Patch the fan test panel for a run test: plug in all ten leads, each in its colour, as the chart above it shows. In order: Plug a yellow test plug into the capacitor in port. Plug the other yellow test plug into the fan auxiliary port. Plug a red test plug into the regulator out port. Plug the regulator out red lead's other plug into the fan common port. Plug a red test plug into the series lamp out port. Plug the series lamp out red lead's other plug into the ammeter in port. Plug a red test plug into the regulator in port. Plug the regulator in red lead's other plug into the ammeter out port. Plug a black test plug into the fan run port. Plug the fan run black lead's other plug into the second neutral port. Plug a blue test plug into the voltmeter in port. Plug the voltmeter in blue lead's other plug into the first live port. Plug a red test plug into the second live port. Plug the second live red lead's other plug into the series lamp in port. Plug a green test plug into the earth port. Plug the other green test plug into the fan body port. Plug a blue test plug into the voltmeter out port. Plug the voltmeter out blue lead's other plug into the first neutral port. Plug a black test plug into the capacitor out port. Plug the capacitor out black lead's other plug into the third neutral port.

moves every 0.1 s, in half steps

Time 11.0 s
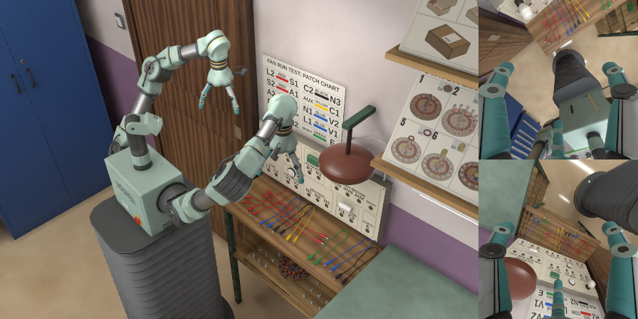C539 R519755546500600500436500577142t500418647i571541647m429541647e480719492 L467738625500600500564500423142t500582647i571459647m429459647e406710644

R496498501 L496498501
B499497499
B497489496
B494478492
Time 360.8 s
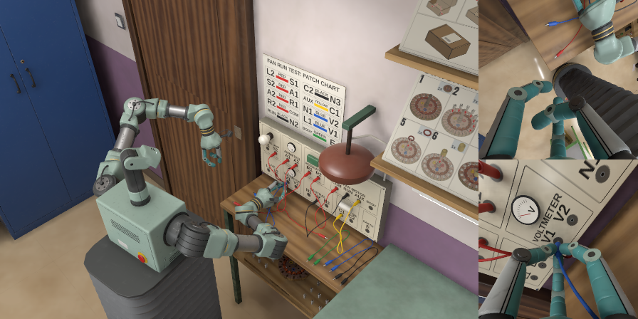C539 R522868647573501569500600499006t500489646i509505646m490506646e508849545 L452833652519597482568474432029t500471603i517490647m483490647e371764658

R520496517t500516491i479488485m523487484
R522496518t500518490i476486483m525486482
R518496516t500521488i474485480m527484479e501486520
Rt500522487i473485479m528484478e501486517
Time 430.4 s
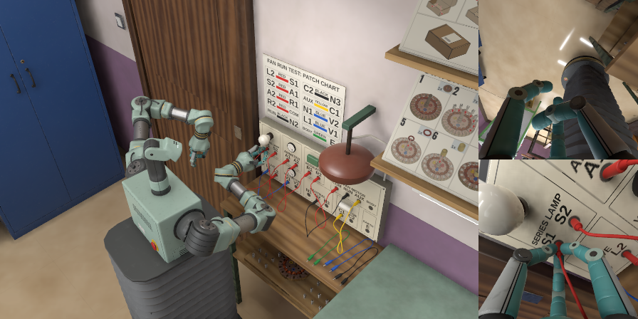C539 R503835672574501568500600499006t500490646i511506646m491506646e498840573 L425846670475597497596525510028t500472602i517491647m483490647e371778684

Rt500504498i495497497m506497497 L501494494500510497500
R499496496t500499500i501500500m499500500 L502488490501522494500
R500496497t500498500i501501500m498501500 L508478485500542490500
Rt500497500i502501500m498501500 L512468480498560486500
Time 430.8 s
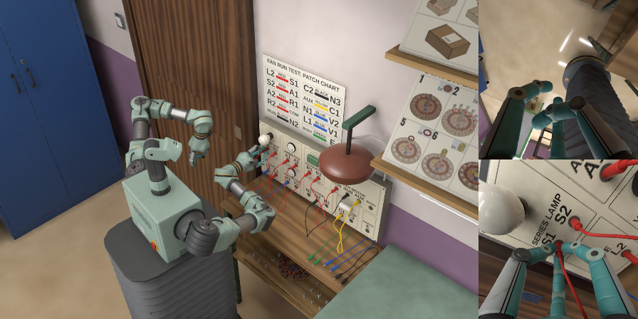C539 R502835672574501568500600499010t500488646i512507646m489508647e498840573 L425845669477597499597523502028t500472602i517491647m483490647e371777684

Rt500496500i503502500m497502500 L515460477496578483500
Rt500488500i511506500m489506500 L518456475493588479500
R495496494t500487500m488506500 L518454475492594478500
R487496485t500490500 L518454475489596478500
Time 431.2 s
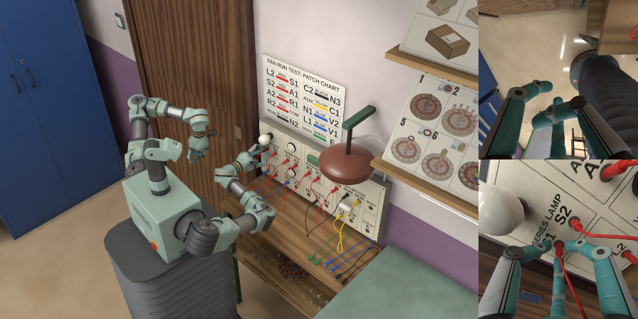C539 R503835672574500568500600499030t500477646i520512646m481512646e498840573 L428839667487599504591513461028t500472602i517491647m483490647e368775683

R470494470 L518454475486596480500
R455490455 L518454475485596482500e478486492
R433484438501494502500 L520452473482596484500
R420480429500484500500 L521452475481596487500
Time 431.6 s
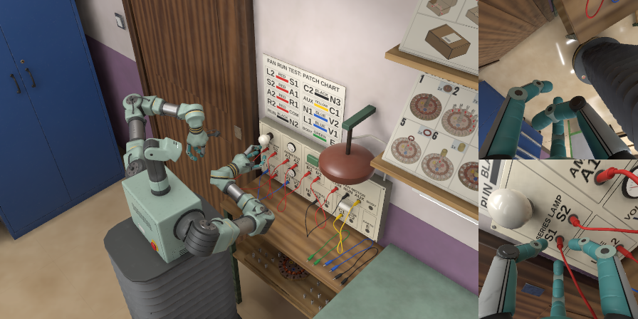C539 R497834667573501568500600499039t500472646i524514646m476514646e496844571 L431833663498600500563501422028t500472602i517491647m483490647e365773682

R413482432500464500500e532516460 L521452475480596488500
R413486442502444499500e567488449 L522454476478596492500
R416492455503426500500e604450440 L522454476476596494500
R422500466503414500500 L524454475476596496500
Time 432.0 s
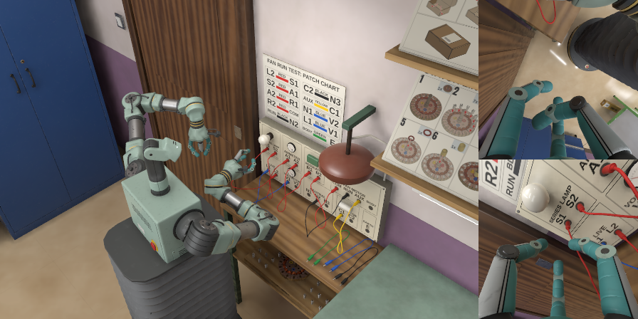C539 R484832658556500583500600500039t500472646i524514646m476514646e503845565 L434826660501599489518489402028t500472602i517491647m483490647e366770681

R429504471500412500500 L522454476476594499500
R436506476500416500500 L521458478478588502500
R449504480500432500500 L517464480481574503500
R464502485500452500500 L513472484486556502500
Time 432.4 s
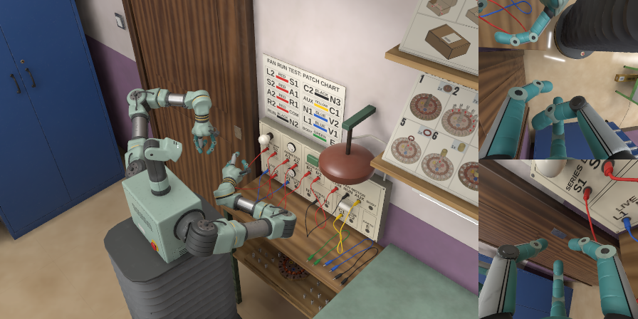C539 R473833655517499598500600501039t500472646i524514646m476514646e519832556 L438820656493597479473478406028t500472602i517491647m483490647e372766681

R480500491499470498500 L507482489491536502500
hold
hold
R497498497 L500496497500502500500
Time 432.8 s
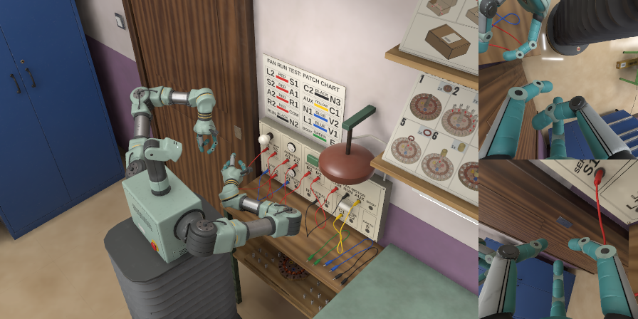C539 R470833655505500600501600500039t500472646i524514646m476514646e523827553 L438818656489597476459474412028t500472602i517491647m483490647e375765680

hold
hold
L499498496 B499497501
B497488503
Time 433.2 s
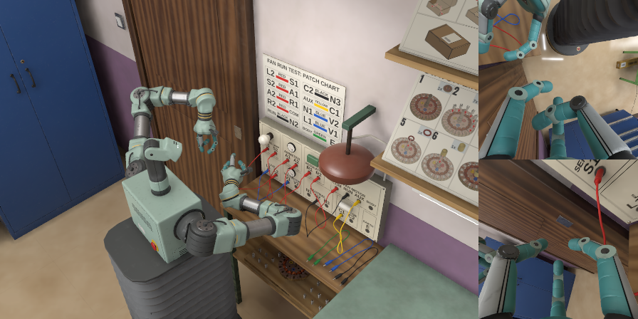C539 R470833654504500600501600500039t500472646i524514646m476514646e523827553 L438818655489596476459474412028t500472602i517491647m483490647e375764680

B493475506
B490462509
B487451512
B485442514
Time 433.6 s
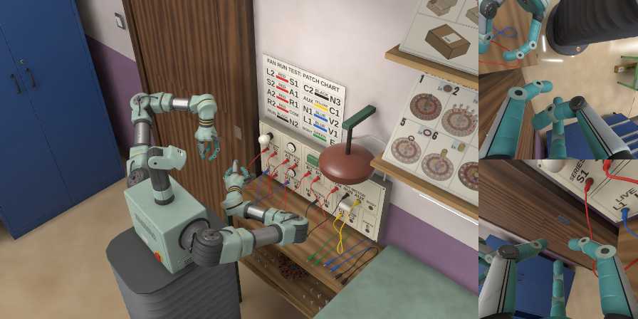C539 R474833640502500600501600500039t500472646i524514646m476514646e529827542 L442818640490597476462474411028t500472602i517491647m483490647e378764667

B483436515
B482434515
B483436515
B484440515
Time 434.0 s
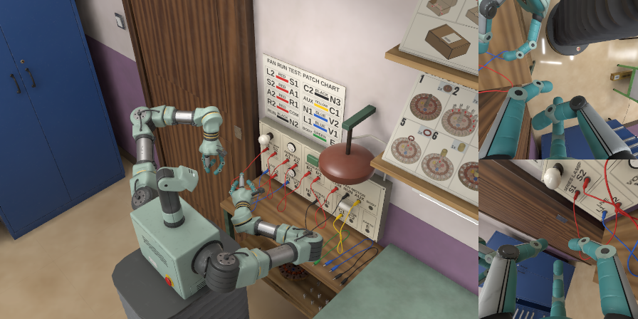C539 R480833618497500600501600500039t500472646i524514646m476514646e539827523 L448818616491597476466474410028t500472602i517491647m483490647e383764641

B486447513
B488457510
B492469507
B495482504
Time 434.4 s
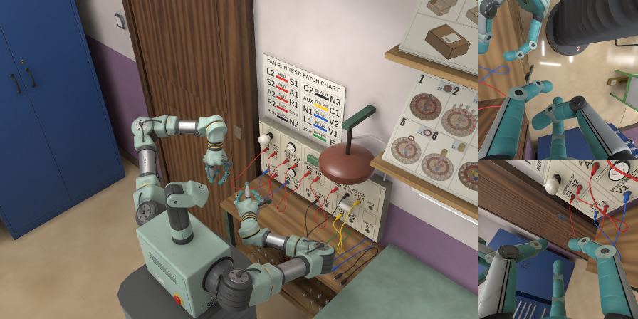C539 R485833604495499600500600501039t500472646i524514646m476514646e546827510 L453818602491597476468474409028t500472602i517491647m483490647e387765623

hold
hold
hold
hold
